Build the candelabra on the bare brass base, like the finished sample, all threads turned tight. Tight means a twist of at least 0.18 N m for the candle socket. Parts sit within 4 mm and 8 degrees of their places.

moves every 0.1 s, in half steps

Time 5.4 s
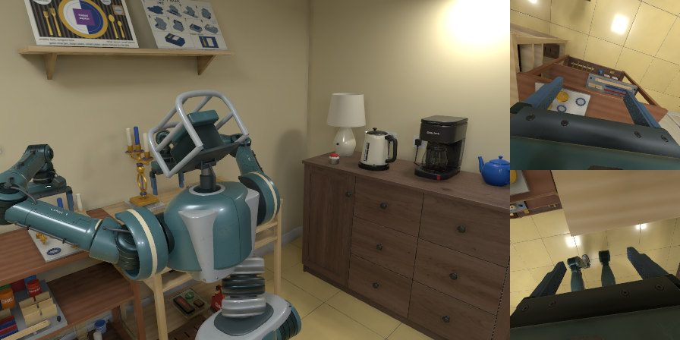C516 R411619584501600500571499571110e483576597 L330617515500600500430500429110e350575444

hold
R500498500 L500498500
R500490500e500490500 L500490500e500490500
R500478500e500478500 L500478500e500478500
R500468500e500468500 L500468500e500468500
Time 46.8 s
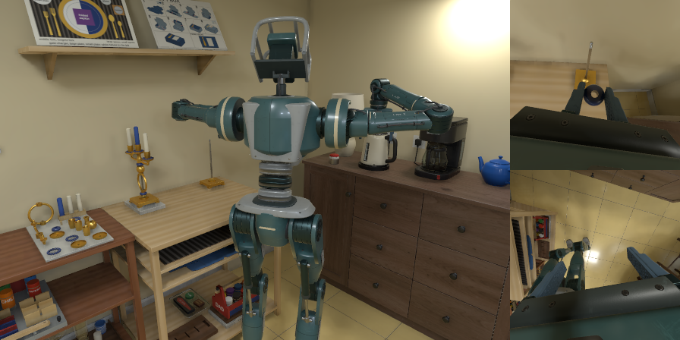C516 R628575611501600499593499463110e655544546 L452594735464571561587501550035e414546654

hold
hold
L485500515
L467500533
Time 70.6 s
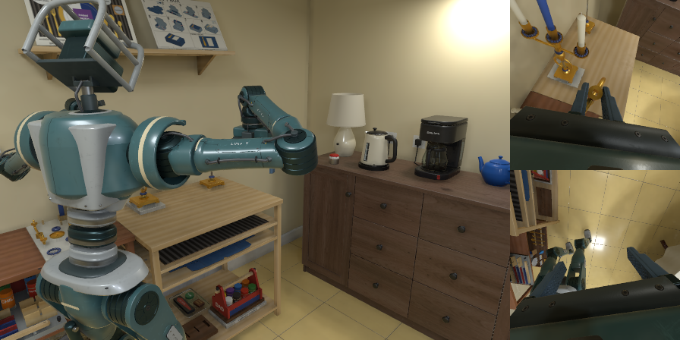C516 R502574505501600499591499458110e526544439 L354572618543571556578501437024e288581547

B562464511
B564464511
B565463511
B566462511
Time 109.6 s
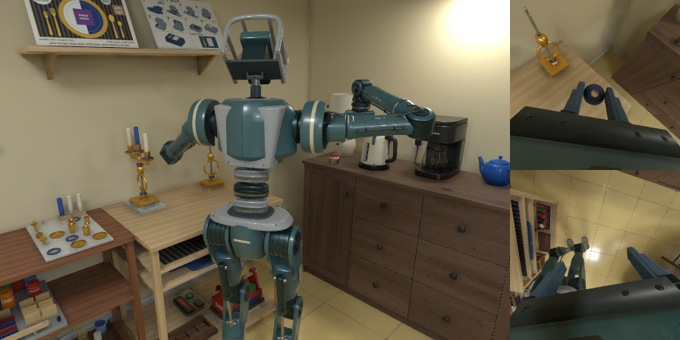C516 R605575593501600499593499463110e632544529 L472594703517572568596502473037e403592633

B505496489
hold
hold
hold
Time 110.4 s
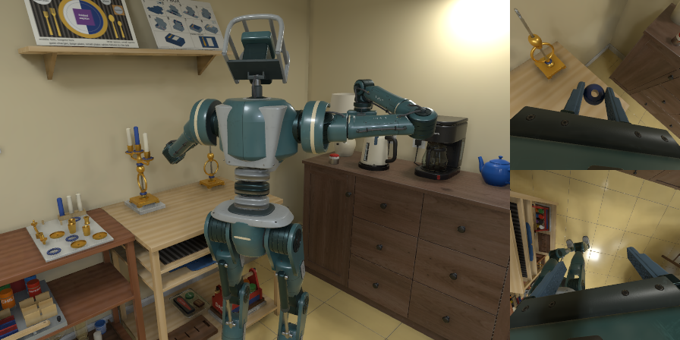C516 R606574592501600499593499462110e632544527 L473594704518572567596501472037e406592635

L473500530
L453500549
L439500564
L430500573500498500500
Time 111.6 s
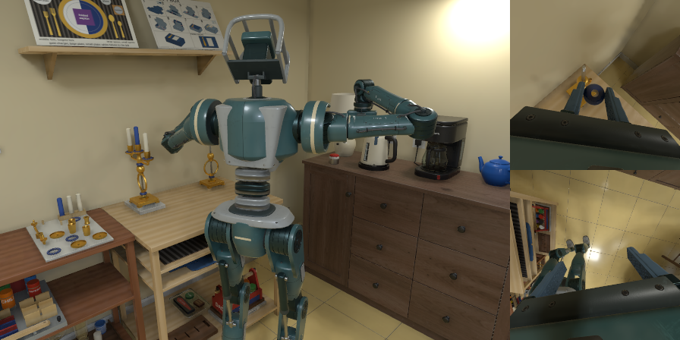C516 R606574592501600499593499462110e632544527 L431594748518572567597500474037e404581641

L464508578
L490510571
L507514562
L513520543
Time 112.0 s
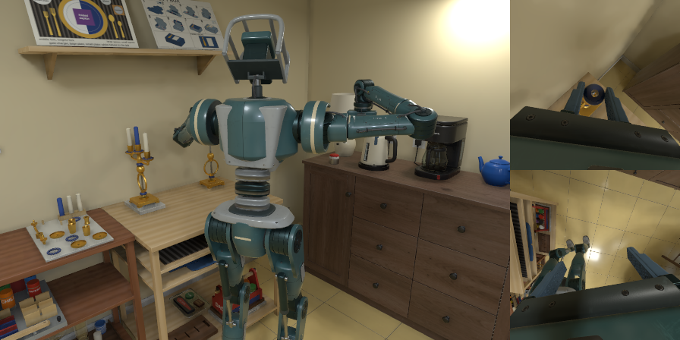C516 R606575592501600499593499462110e632544527 L429597762518572567597500474037e415576651

L510522524
L506516508
hold
hold
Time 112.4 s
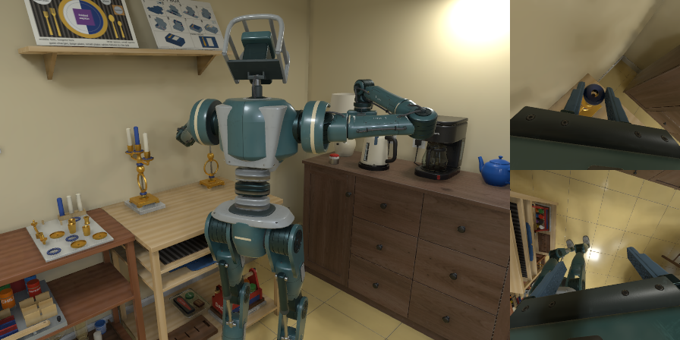C516 R606575592501600499593499462110e632544527 L430600764517572567597501474037e419576653

hold
L500508500
L500518500
L503528501
L503534501
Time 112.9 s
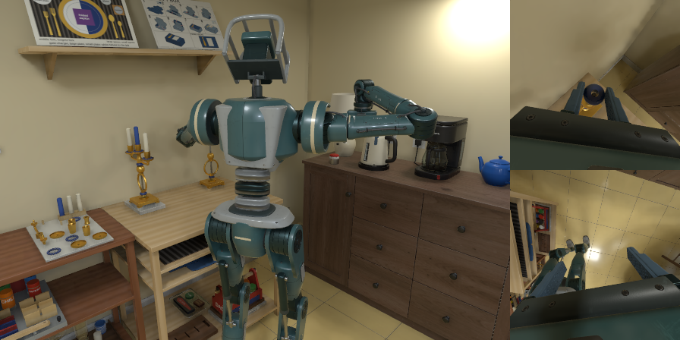C516 R606575592501600499593499462110e632544527 L430603764517572567597501474037e419577653

L500546500
L499554498
L500562500
L500564500e517522498
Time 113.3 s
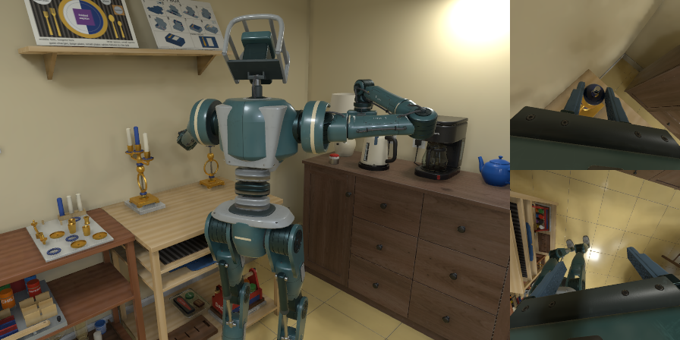C516 R606575592501600499593499462110e632544527 L430612764518572567597501474037e420580652

L500552500
L500534500
L500514500
hold
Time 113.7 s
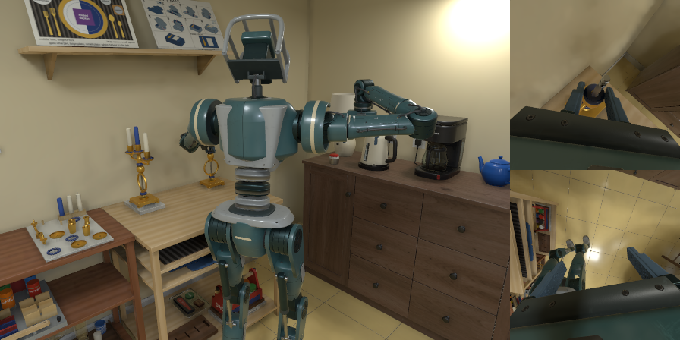C516 R606575592501600499593499462110e632544527 L430622764518572568597501474037e422583651

hold
hold
L500502500498500501514
hold
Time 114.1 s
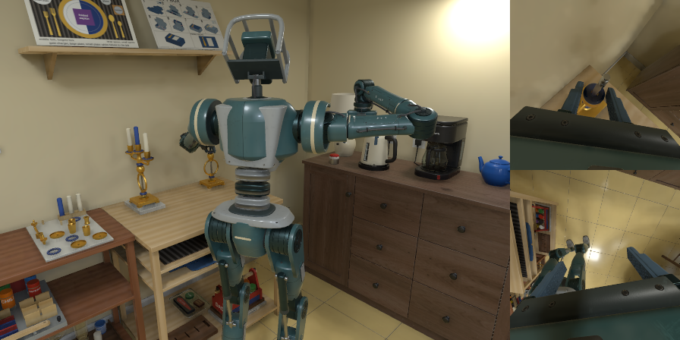C516 R606575592501600499593499462110e632544527 L430622763517572567597501474042e422583651

hold
hold
L498492492
L494482480502500499500
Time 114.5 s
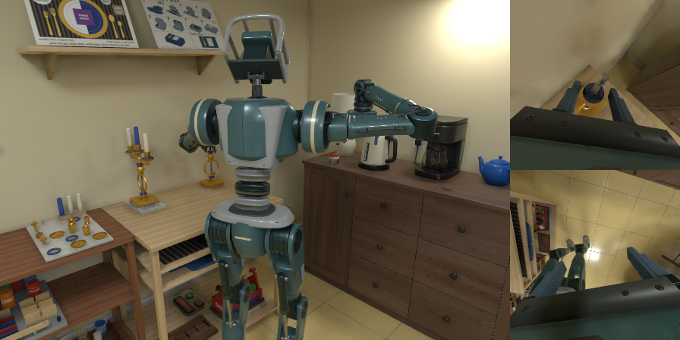C516 R606575592501600499593499462110e632544527 L430621762517572567597501474051e422583651

L490468463
L484452448
L486436447
L489420458
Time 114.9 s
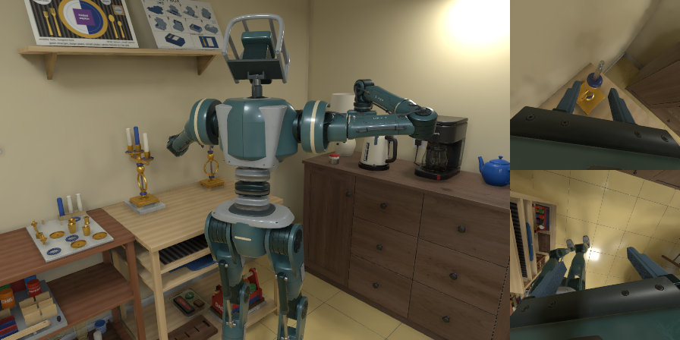C516 R606574592501600499593499462110e632544527 L427612754517572568597501474051e409585643

L494408476
L497398490
L501394497e503468519
L502396499
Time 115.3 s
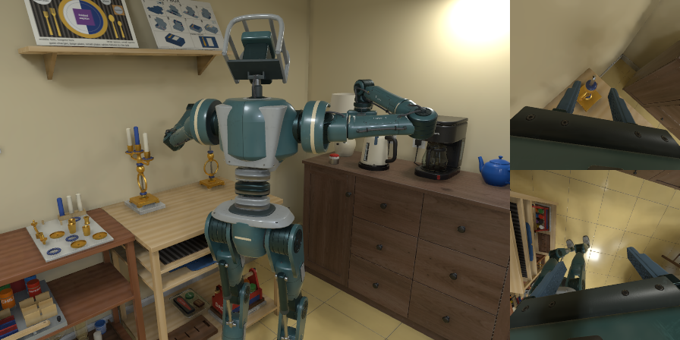C516 R606575592501600499593499462110e632544527 L427588750517572568597501474051e406578644

L507398492
L517400480
L530410466
L543422453
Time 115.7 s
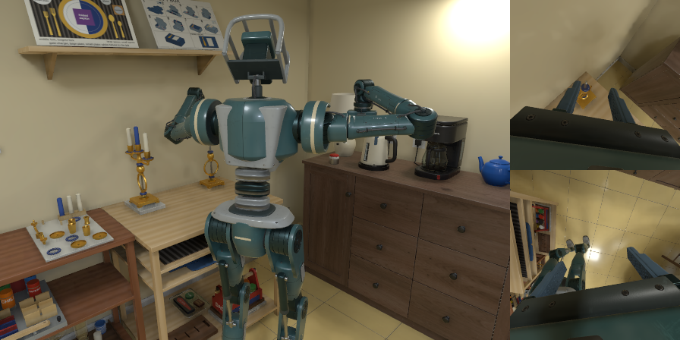C516 R606574592501600499593499462110e632544527 L430570746517572568597501474051e406571647

L552436444
L554448443
L547460451
L534472462e507500505
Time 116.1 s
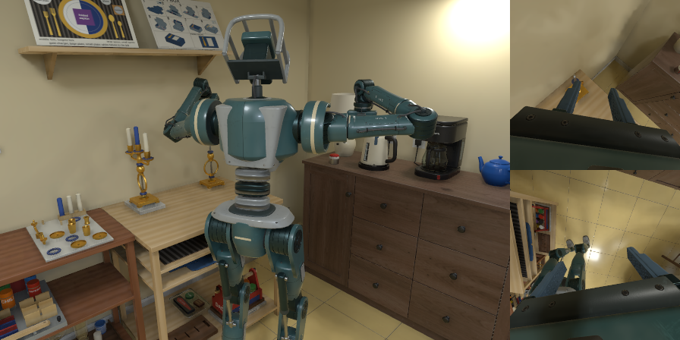C516 R606575592501600499593499462110e632544527 L442558734517572568597501474051e406569648

L520486478
L509496491
hold
L500500500
hold
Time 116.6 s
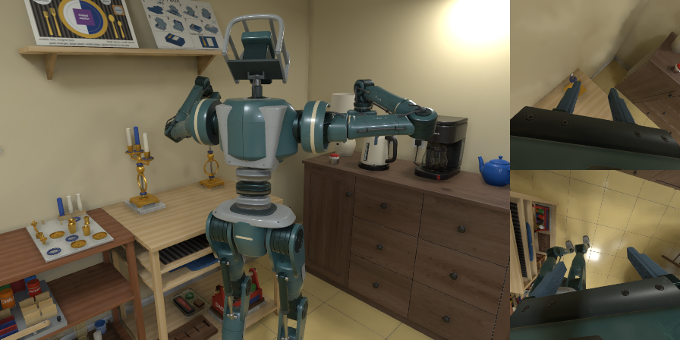C516 R606575592501600499593499462110e632544527 L444556732517572568597501474051e407569648

B498501501
B494504504
B489509508
B483514512
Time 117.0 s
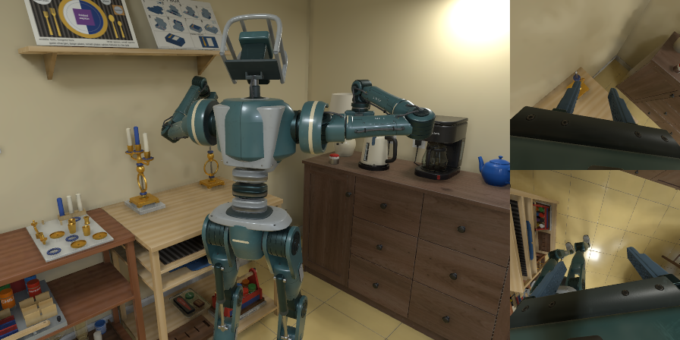C516 R602575592501600499593499464110e630544527 L438556729516572568597501476051e403569646

B476518516
B471521520
B466525524
B461528527
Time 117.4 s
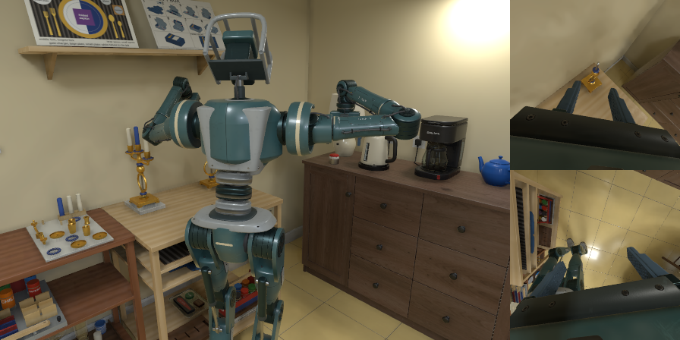C516 R586575590501600499595499470110e619544527 L413556716512572569598501482051e386569632

B457531530
B455533532
B452535533
B450536534
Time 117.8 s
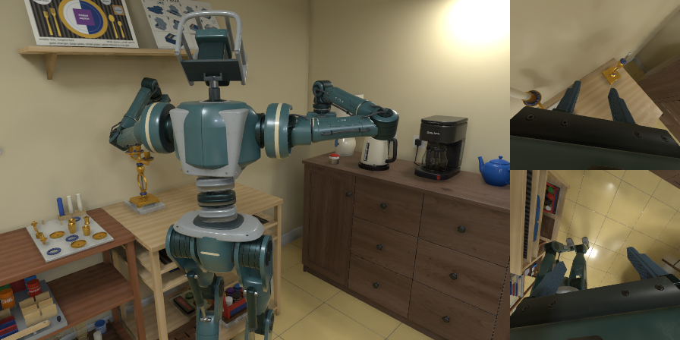C516 R562575585501600499598499479110e601544525 L378556694506572569600501491051e359569609

B449537535
B449537535
B450536535
B451535534
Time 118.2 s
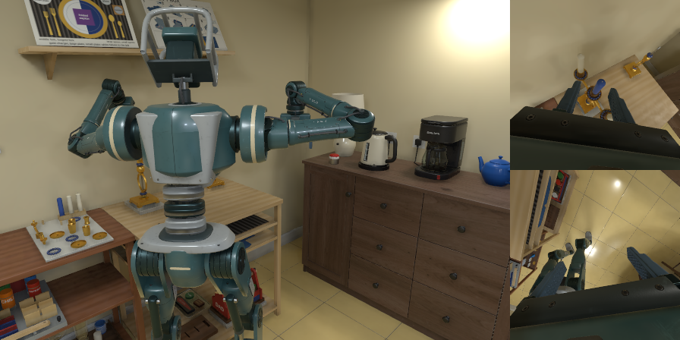C516 R539574577501600500599499488110e582544521 L346556669499572570600501500051e332569579

B454534532
B456532530
B460529528
B464526525
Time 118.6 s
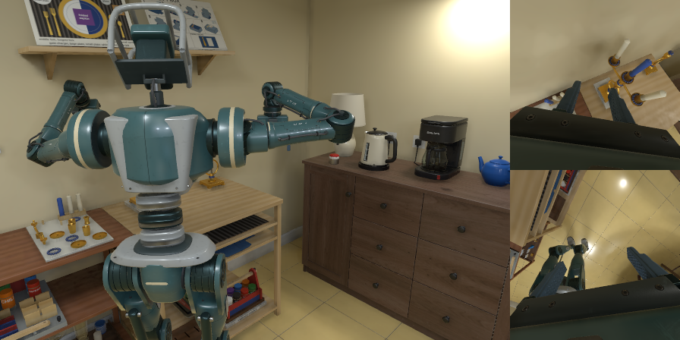C516 R515574567501600500600499498110e565544516 L313556639492572569599501510051e311569551

B469523522
B474519518
B480515514
B486511510
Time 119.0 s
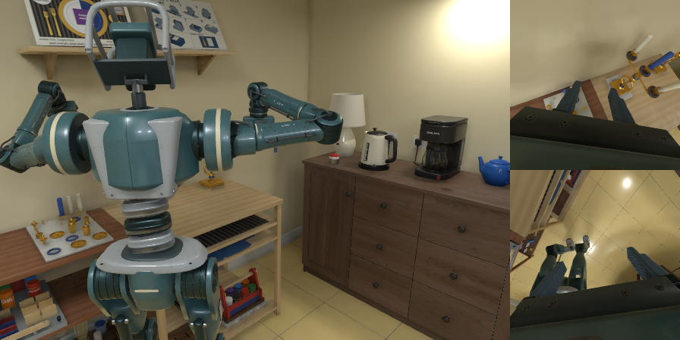C516 R504574561501600500600499502110e555544512 L299556624489572569599501515051e299569533

B492507506
hold
hold
hold
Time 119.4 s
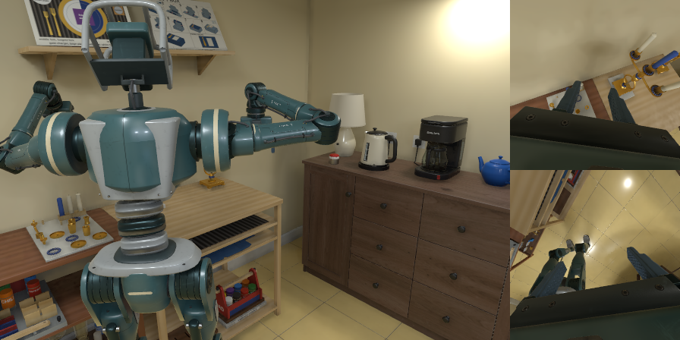C516 R502575560501600500600499504110e553544512 L297556621488572569599501516051e297569529

hold
hold
hold
hold
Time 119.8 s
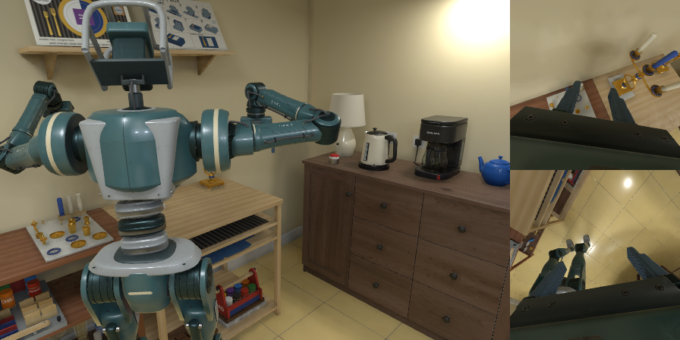C516 R502575560501600500600499504110e553544512 L297556621488572569599501516051e297569529

L492518493497494499491
L483540484494488497500
L474566475492480493500
L465586468488474490500
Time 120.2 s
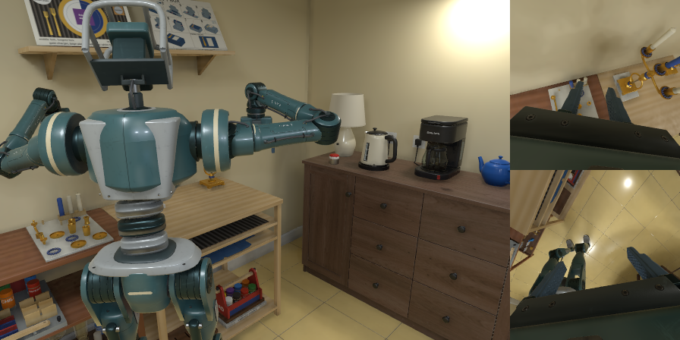C516 R502575560501600500600499504110e553544511 L293567617484575564596498527042e296572525

L463598463486470490500
L462600461486468490500
L460600462486468490500e496526462
L459602460485468488500
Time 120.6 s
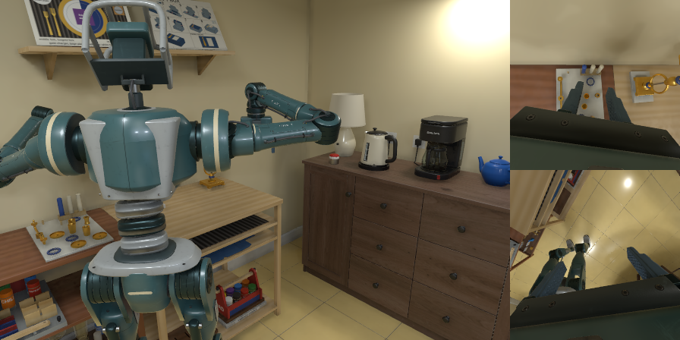C516 R502574560501600500600499503110e553544511 L284588609477583551587495548042e294577516

L461604460485468488500
L461602460486468490500
L464600460486468490500
L464600460484468490500
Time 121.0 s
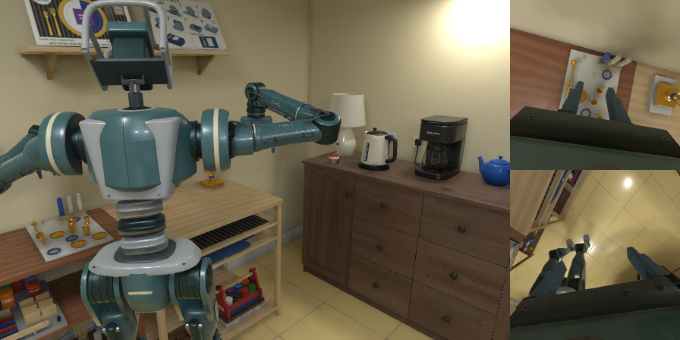C516 R502575560501600500600499504110e553544511 L276610600474590535573494568042e294581509

L464602460484468490500
L464602460486470490500e512530494
L464602462486470490500
L468602465488472490500
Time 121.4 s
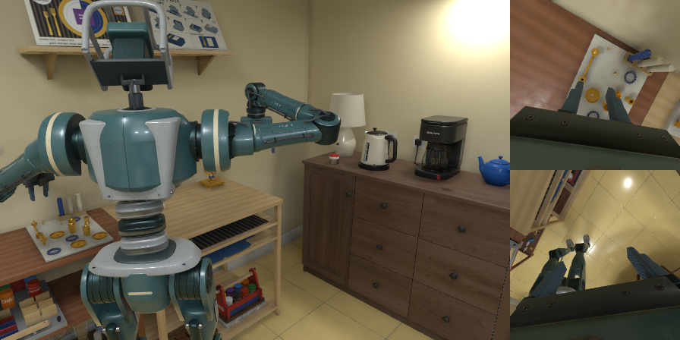C516 R502575560501600500600499504110e553545511 L268631592475595519555498583042e296587508

L474604471489476492500
L481608476490482494500
L488602486494488497500
L494596492497494499500
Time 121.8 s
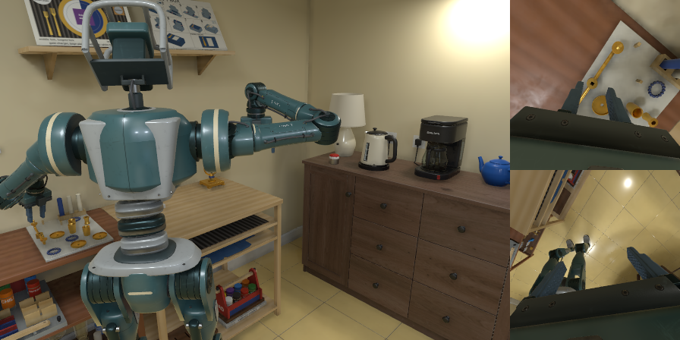C516 R502574560501600500600499504110e553544512 L265654587477597511545501589042e300593510

L496574497
L499550498
L500524500
L500508500500500500500
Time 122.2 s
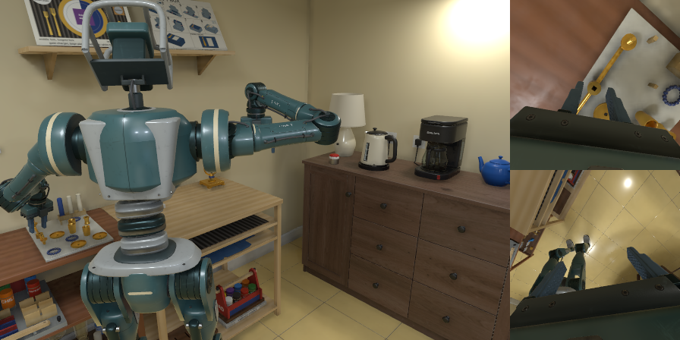C516 R502575560501600500600499504110e553544512 L264663587477597511545501589042e303596512

hold
hold
L500518500
L500534500
L501540502
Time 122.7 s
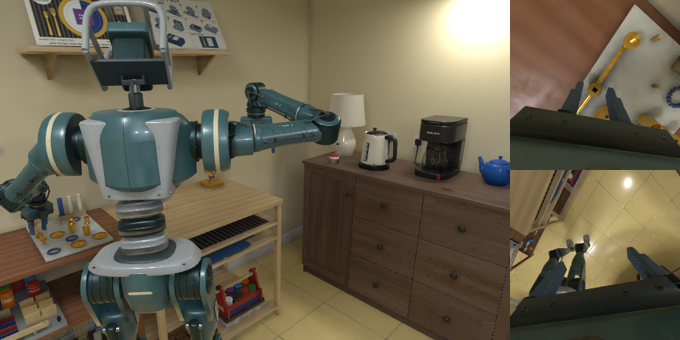C516 R502575560501600500600499504110e553544512 L264666587477597511545501589042e304597513

L500530500
L500518500
hold
hold
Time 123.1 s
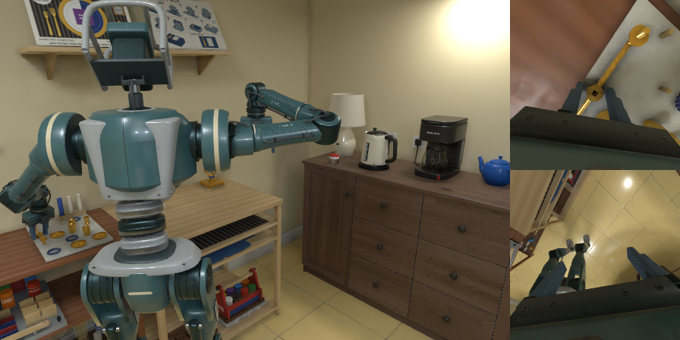C516 R502575560501600500600499504110e553544512 L264671587477597511545501589042e306598515

hold
L499500498500500500473
hold
L500500500
hold
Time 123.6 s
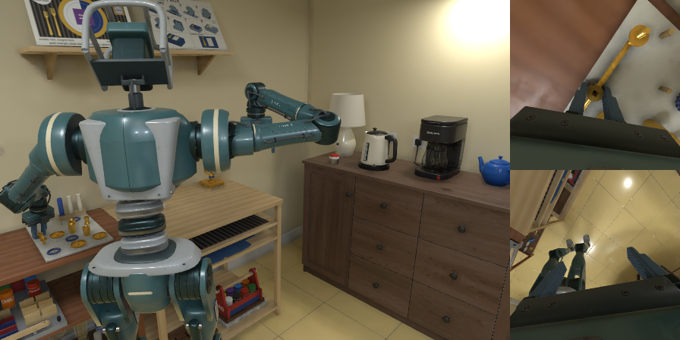C516 R502575560501600500600499504110e553544512 L264671587477597511545501589028e306598514

hold
hold
L500490500
L500470500
L498442501e485490485
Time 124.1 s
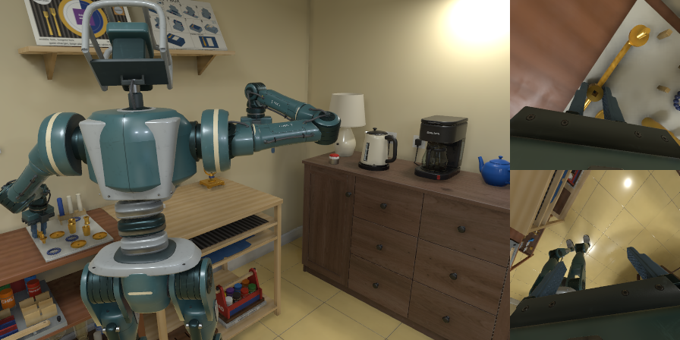C516 R502575560501600500600499504110e553544512 L264670587477597511545501589027e305597514

L500416500
L502398499
L504392498500502500500
L512392496500508500500
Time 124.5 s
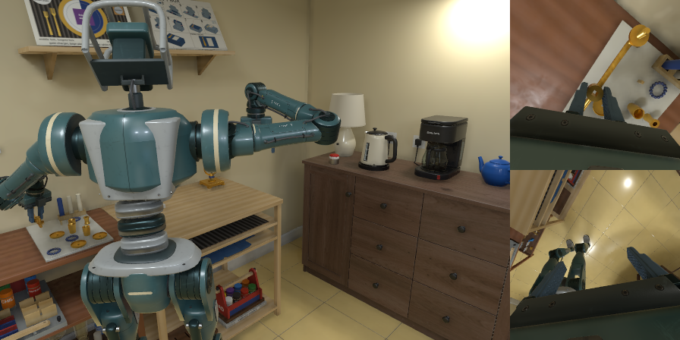C516 R502574560501600500600499504110e553544512 L265652587477597511545501589027e299592509

L524394494500516500500
L537402490500524500500e477470474
L549416486499532498500
L555432485499536498500
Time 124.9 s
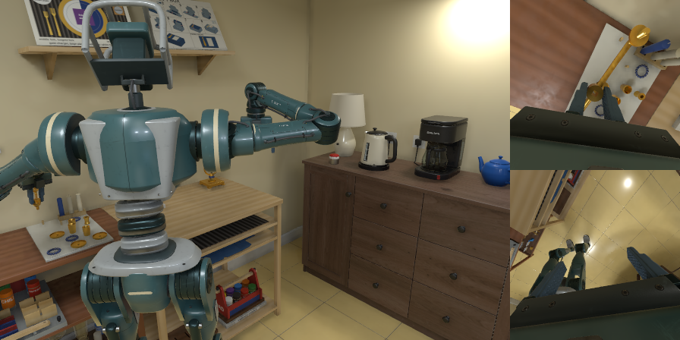C516 R502574560501600500600499504110e553544512 L272629585479597515559501581027e294585503

L557446484500536500500
L557454484500536500500
L556458482499538498500
L556460482499538498500
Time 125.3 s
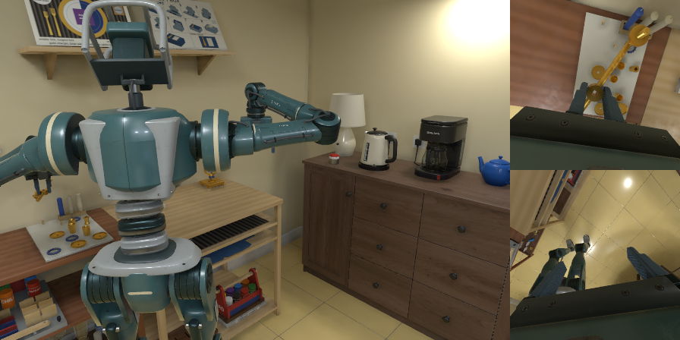C516 R502575560501600500600499504110e553544511 L284618582484597520579501562027e291580497

L557460484500536500500
L557460484500536500500
L557460484500536500500
L556460482499536498500
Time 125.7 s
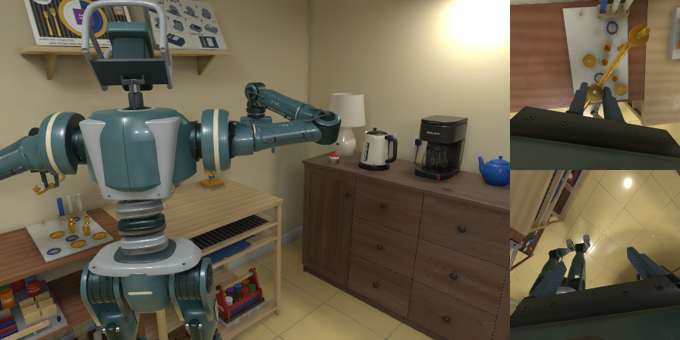C516 R502575560501600500600499504110e553544511 L295611579489597523591501542027e289576494

L556458482499536498500
L556460482500536500500e498498496
L556460482500538500500
L557460484502536499500
